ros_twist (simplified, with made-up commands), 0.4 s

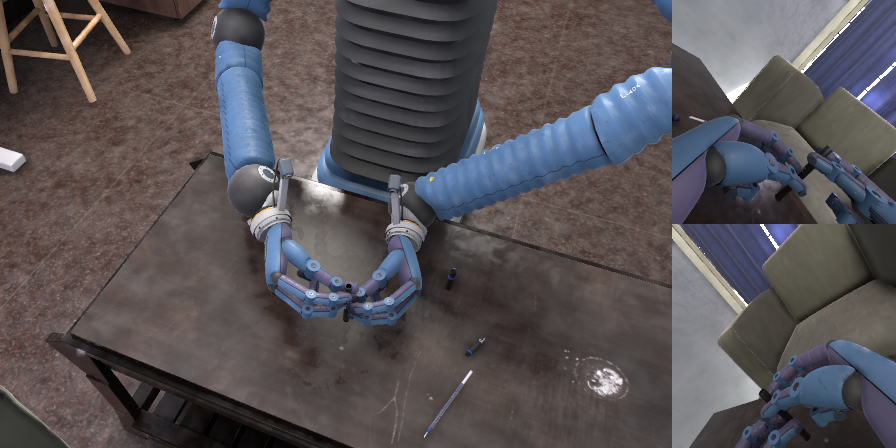R 793 115 130, 8 99 -14, 100 -8 -3, 7, tips 15 30 144, 24 52 142, 7 53 142, -9 33 61. L 784 123 91, 85 -53 -1, -53 -85 0, 7, tips 16 -32 144, 23 -54 142, 6 -53 142, -9 -33 64. Camera 1203 262 807, -59 -23 -77, -37 93 0

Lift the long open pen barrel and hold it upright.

right_twist: {linear: {x: 0.000, y: 0.000, z: 0.000}, angular: {x: 0.00, y: 0.00, z: 0.00}}
right_gripper: {position: 0.000}
right_thumb: {thumb_x: 0.000, thumb_y: 0.022, thumb_z: 0.000}
right_index: {index_x: -0.001, index_y: -0.011, index_z: -0.002}
right_middle: {middle_x: 0.000, middle_y: -0.013, middle_z: -0.003}
right_ring: {ring_x: -0.003, ring_y: 0.005, ring_z: -0.006}
left_twist: {linear: {x: 0.000, y: 0.000, z: 0.000}, angular: {x: 0.00, y: 0.00, z: 0.00}}
left_gripper: {position: 0.009}
left_thumb: {thumb_x: 0.001, thumb_y: 0.013, thumb_z: 0.000}
left_index: {index_x: -0.001, index_y: -0.007, index_z: 0.001}
left_middle: {middle_x: 0.000, middle_y: -0.006, middle_z: 0.001}
left_ring: {ring_x: 0.000, ring_y: 0.000, ring_z: 0.000}
